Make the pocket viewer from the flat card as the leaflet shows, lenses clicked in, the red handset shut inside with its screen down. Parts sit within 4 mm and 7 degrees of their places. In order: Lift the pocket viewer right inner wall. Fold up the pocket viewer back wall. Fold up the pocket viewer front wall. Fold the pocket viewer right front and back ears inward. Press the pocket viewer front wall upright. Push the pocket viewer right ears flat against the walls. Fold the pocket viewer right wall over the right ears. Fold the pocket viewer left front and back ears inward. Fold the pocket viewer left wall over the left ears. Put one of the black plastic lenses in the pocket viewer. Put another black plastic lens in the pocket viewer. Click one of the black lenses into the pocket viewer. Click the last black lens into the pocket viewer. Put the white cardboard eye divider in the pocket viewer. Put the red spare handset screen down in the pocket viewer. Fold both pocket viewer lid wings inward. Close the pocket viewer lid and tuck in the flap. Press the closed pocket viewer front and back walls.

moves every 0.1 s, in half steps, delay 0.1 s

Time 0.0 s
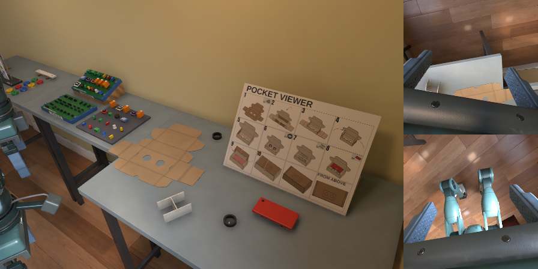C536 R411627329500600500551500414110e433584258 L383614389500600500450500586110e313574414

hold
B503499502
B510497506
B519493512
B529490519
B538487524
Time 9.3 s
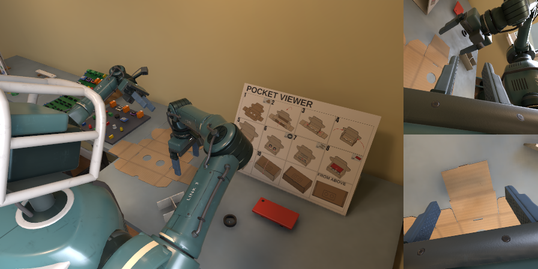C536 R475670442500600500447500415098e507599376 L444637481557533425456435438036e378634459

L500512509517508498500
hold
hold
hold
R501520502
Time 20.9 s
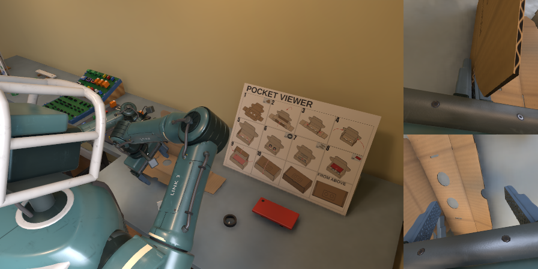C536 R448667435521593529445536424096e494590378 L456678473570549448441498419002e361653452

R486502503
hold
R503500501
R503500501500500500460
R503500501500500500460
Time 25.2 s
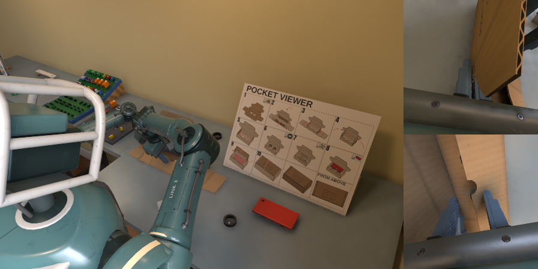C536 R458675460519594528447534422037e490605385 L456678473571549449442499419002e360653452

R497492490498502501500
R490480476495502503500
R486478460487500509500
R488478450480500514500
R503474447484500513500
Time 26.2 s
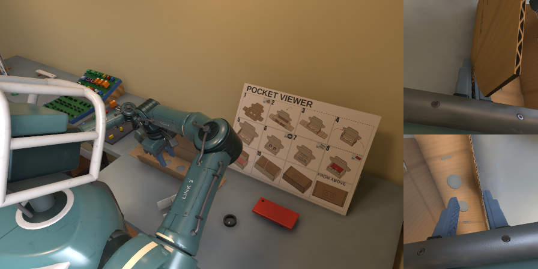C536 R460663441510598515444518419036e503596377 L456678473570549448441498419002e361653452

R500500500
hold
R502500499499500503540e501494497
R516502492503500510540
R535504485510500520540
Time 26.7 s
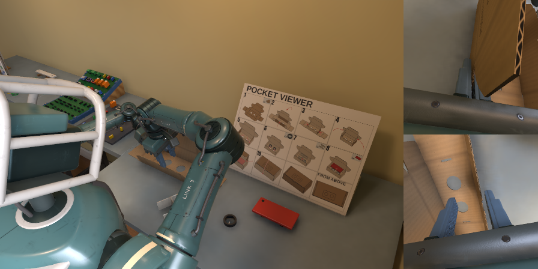C536 R461664441507599515444516419050e505596376 L456678473570549448441498419002e361653452

R552506474516498532540
R564506468519498542540
R571508467522498547540
R571512468522496552532
R568516470523494554500
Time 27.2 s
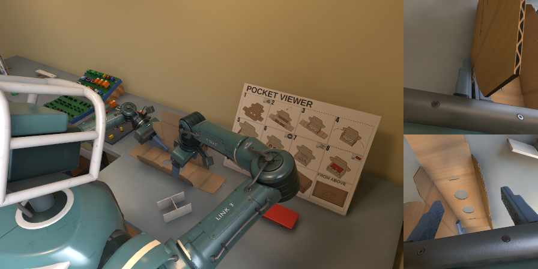C536 R476665434474592530441510420091e529603358 L456678473570549448441498419002e361653452

R566520476523492555500
R557526489527494554500
R545532504527496549500
R525536519524496539500
R511534526519498529500
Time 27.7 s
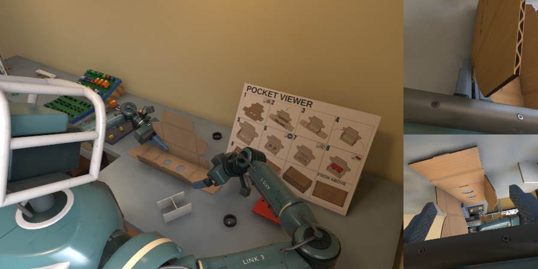C536 R491672432433557546443500418109e544636333 L456678473570549448441498419002e361653452

R503520519511500517500
R501506506
hold
hold
R487512509
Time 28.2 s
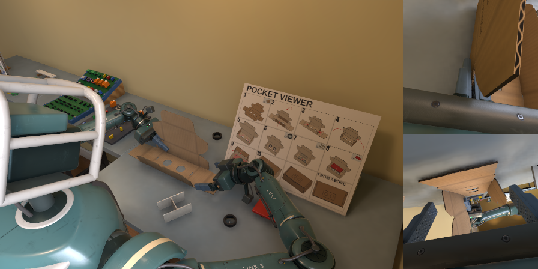C536 R491675434428550549443499418109e543641333 L456678473570549448441498419002e361653452

R473522518
R465520524
R469510522
R480504514
hold
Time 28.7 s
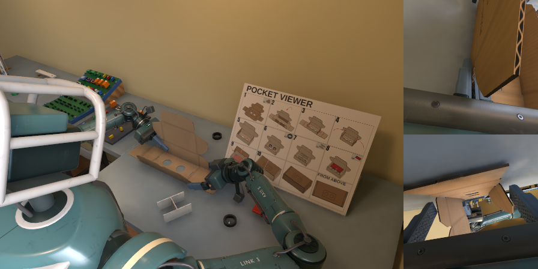C536 R484678438428550549443499418109e541643338 L456678473570549448441498419002e361653452

R500500500502502499500
hold
R500500500500500500500
hold
hold
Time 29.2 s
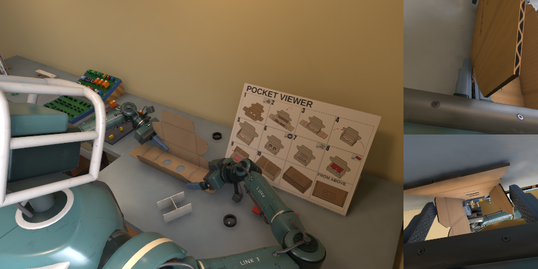C536 R484678439429550549443500418109e541643339 L456678473570549448441498419002e361653452

R501500502500500500460
R499502503500500500460
R499502503500500500460
R499502503500500500490
R499502503500500500490
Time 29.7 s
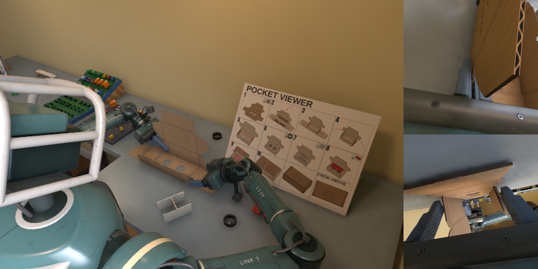C536 R484679439429550549443500418079e541643339 L456678473570549448441498419002e361653452

R499502503500500500490
R500502504500500500490
R500502504500500500490
R493500508500500500490
R482500513500500500461e496492515
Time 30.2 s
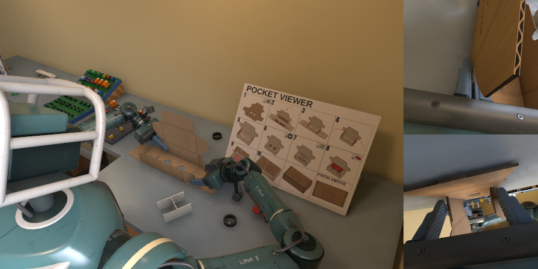C536 R484679440429550549443500418066e541644340 L456678473570549448441498419002e361653452

R473500518
R470500520
R471500522
R475500517
R496500502
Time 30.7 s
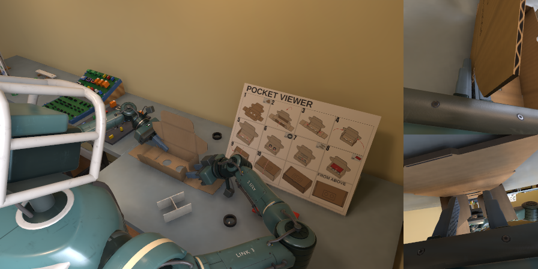C536 R476679445429550549443500418036e538643346 L456678473570549448441498419002e361653452

R521498487
R534498478
R531500478
R520500486
hold
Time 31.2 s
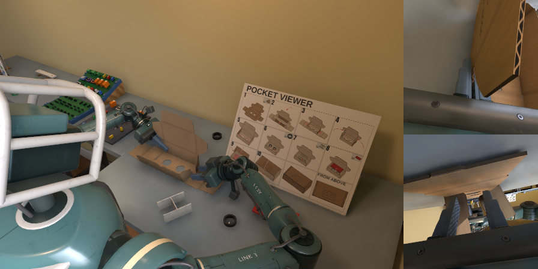C536 R483679441429550549443500418036e541643341 L456678473570549448441498419002e361653452

hold
hold
R500500500500500500540
R500500500500500500540
R500500500500500500540
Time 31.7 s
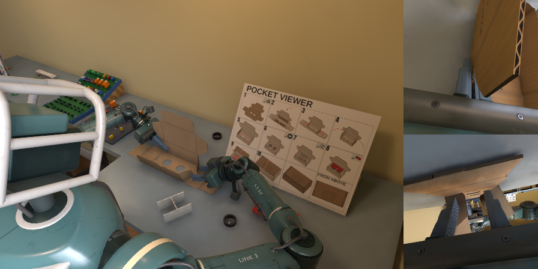C536 R483678441429550549443500418048e541643341 L456678473570549448441498419002e361653452

R500500500500500500540
R500500500500500500540
R501500502500500500540
R501500502500500500535
R500500500
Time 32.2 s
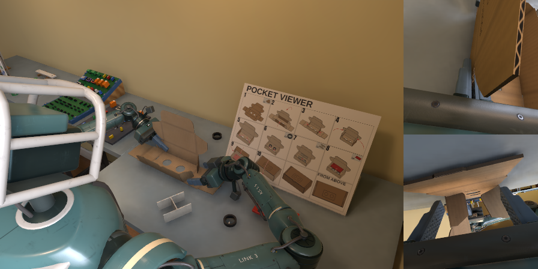C536 R483678441429550549443500418089e541643341 L456678473570549448441498419002e361653452

hold
hold
hold
R500502500
R498502501
R496502500
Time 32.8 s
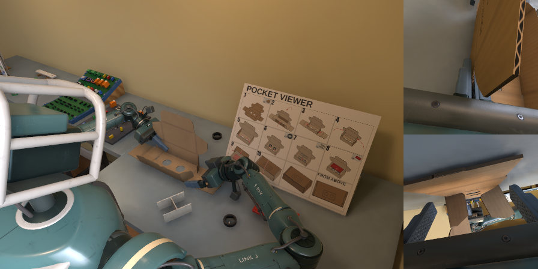C536 R483679441429550549443500418110e541643341 L456678473570549448441498419002e361653452

R494502501
R492502502
R490502503
R480504510
R468504521
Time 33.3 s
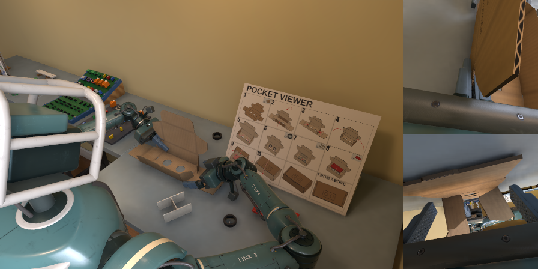C536 R481679441429550549443500418110e540643341 L456678473570549448441498419002e361653452

R463506525
R469508522
R480508514
hold
hold
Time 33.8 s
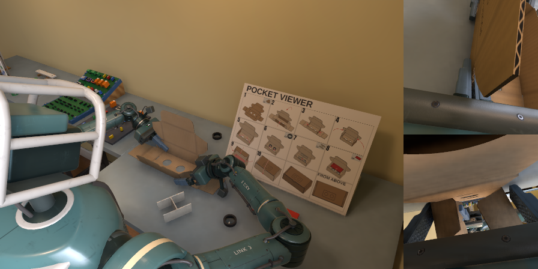C536 R473681446429550550443500418110e537644348 L456678473570549448441498419002e361653452

R502502504500500500480 L502502499500500500540
R505502506 L502502499500500500540
L501502502500500500540
R501502502 L497498504503500501540
L483492511502498499540
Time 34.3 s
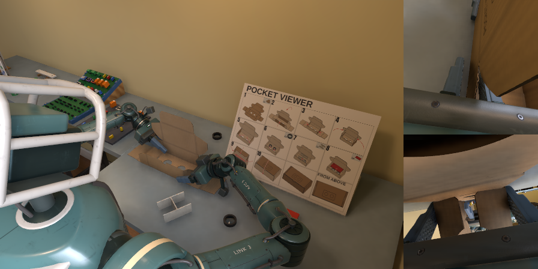C536 R474681447429550550443500418093e537644349 L456679473570549448441498419027e361653452

L468488521500498500540
L454486530500498500540
L452484533502498499540
L448484531502500499540
L447486524502500499540
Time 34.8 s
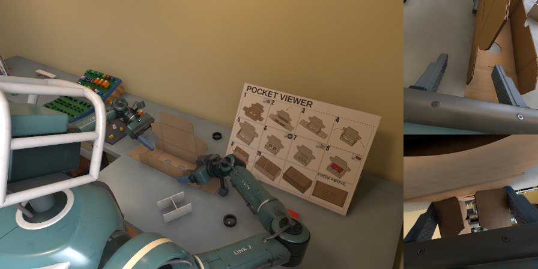C536 R474681447429550550443500418093e537644349 L445675480571550450442500418076e355650452

L446494505502500499534
L448502481500500500500
L455506469
L463506471
L478506482
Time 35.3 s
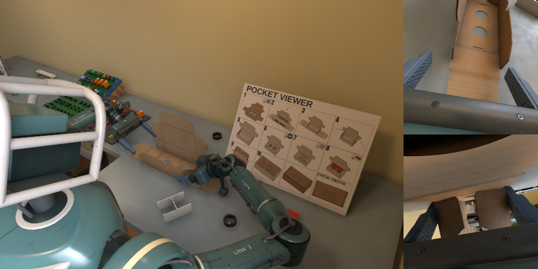C536 R474681447429550550443500418093e537644349 L433675477571550450443500418110e345649448

hold
hold
hold
L510510493
L521520483
L529524477
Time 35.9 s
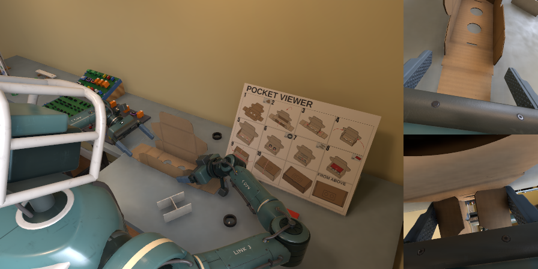C536 R474681447429550550443500418093e537644349 L432676475571550450443500418110e342648447

L534520474
L539514471
L543508469
L544504471
L540504473
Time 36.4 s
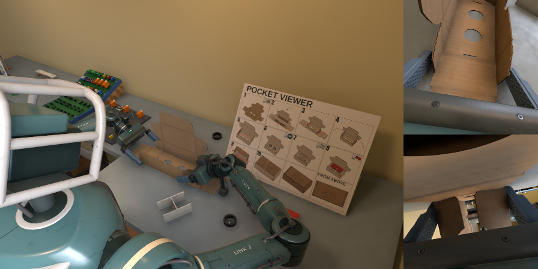C536 R474681447429550550443500418093e537644349 L441680467571550450442500418110e345651447

L533506477e511502504
L525508483
L515504490
hold
hold
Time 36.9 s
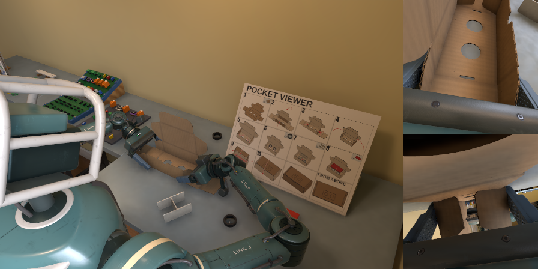C536 R474681447429550550443500418093e537644349 L449681462571550450442500418110e348653448

hold
R500502500497500499510 L502504499502498499480
hold
R500502500500500500500
hold
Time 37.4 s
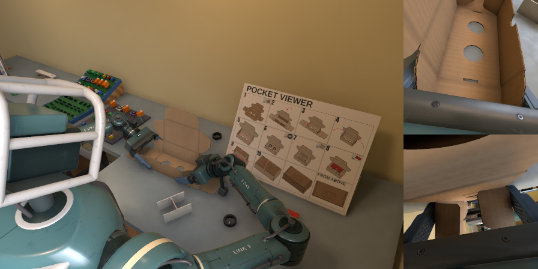C536 R473681447429550549443500418103e537644349 L449681462571550450442500418097e347653448

hold
hold
R503500501
R514498493 L501504502500500500500
R528496484
R535492476
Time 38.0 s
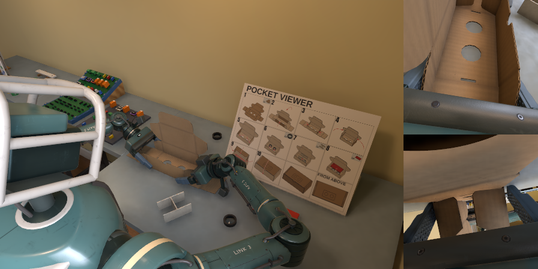C536 R475680446429550549443500418103e538644346 L449681462571550450442500418093e348653448

R537490475
R535492476
R529494478
R519496488
hold
